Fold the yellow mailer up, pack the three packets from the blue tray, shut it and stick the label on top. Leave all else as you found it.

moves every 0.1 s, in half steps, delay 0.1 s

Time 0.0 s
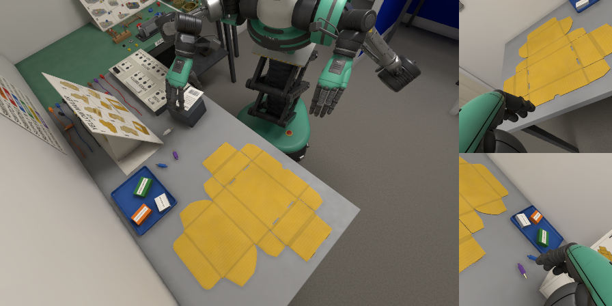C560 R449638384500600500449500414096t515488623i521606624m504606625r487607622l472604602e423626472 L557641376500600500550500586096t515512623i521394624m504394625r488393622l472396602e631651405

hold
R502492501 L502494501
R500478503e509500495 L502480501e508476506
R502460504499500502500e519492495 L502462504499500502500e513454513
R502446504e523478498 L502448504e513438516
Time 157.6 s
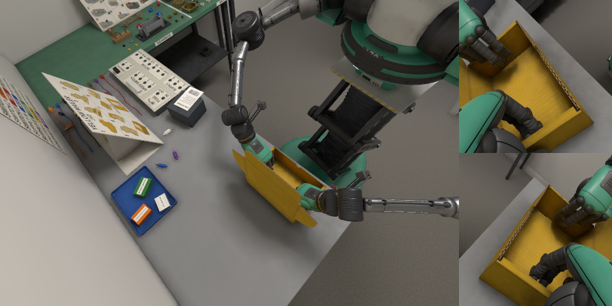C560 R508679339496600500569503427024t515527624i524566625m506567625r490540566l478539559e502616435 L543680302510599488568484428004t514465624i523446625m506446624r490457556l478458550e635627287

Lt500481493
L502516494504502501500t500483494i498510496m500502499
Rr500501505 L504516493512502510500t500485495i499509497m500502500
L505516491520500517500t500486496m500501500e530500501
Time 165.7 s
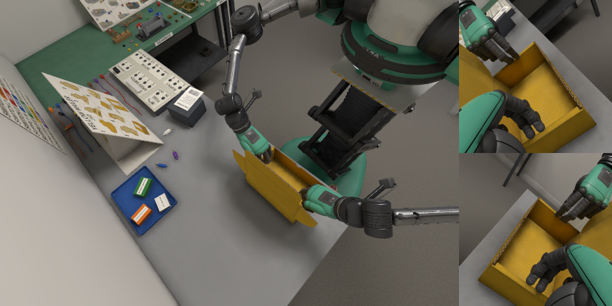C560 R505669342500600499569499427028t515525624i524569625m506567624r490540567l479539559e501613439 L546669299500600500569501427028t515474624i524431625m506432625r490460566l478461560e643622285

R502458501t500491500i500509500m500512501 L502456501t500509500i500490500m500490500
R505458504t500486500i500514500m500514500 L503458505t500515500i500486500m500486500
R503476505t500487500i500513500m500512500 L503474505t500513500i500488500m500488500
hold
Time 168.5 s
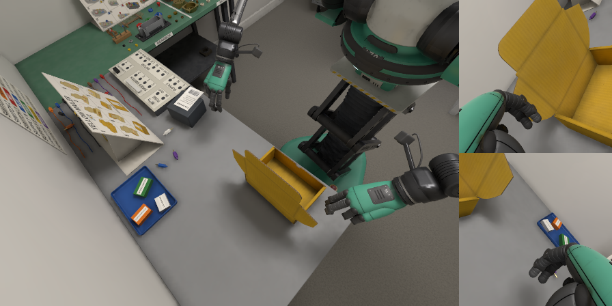C560 R474650390493600495448491415054t515513624i524581625m506582625r490540566l479539559e519595493 L557647291486599498598514513060t515491624i524416625m506416625r490460566l478461560e672593288

R457498542497538503500
R457500542497538503500
R456500541499538502500 L500500500
R454500540499538502500
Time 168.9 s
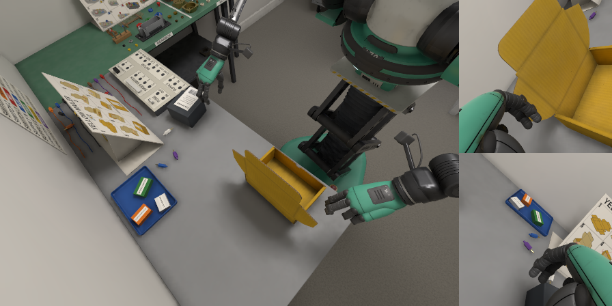C560 R464650399490599495427489433054t515513624i524581625m506582625r490540566l479539559e521594496 L557647291486599498598514513060t515491624i524416625m506416625r490460566l478461560e672593288

R454500540497536500500
R455500538496536502500
R457500540497538503500
R457500540499538502500
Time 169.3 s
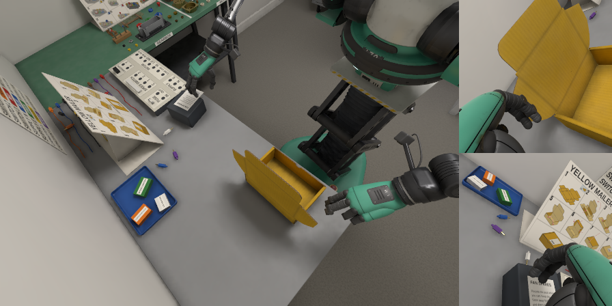C560 R455650407488599496412488455054t515513624i524581625m506582625r490540566l479539559e521594496 L557647291486599498598514513060t515491624i524416625m506416625r490460566l478461560e672593288

R455502538499538502500
R452502539499538502500
R457502537499534502500
R474500522499522502500
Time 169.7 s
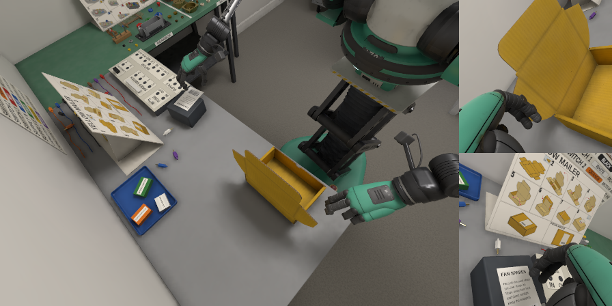C560 R445650416487599498403487481054t515513624i524581625m506582625r490540566l479539559e520595494 L557647291486599498598514513060t515491624i524416625m506416625r490460566l478461560e672593288

hold
hold
R500500500
hold
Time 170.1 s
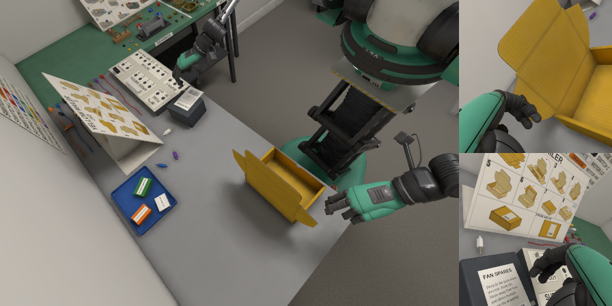C560 R443650417486599498402486487054t515513624i524581625m506582625r490540566l479539559e519595494 L557647291486599498598514513060t515491624i524416625m506416625r490460566l478461560e672593288

B500497505
B500492515
B501486527
B501480537
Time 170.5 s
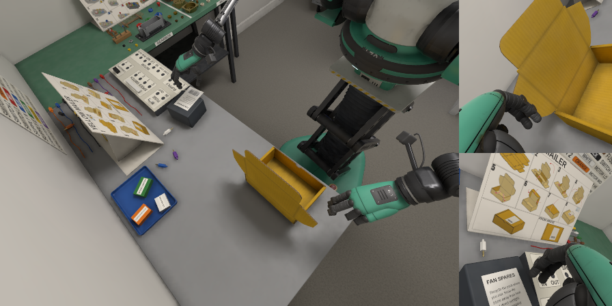C560 R441650413486599498402486483054t515513624i524581625m506582625r490540566l479539559e514595492 L560647291486599498597514517060t515491624i524416625m506416625r490460566l478461560e675593293

B501474547
B502470556
B503466564
B503462570
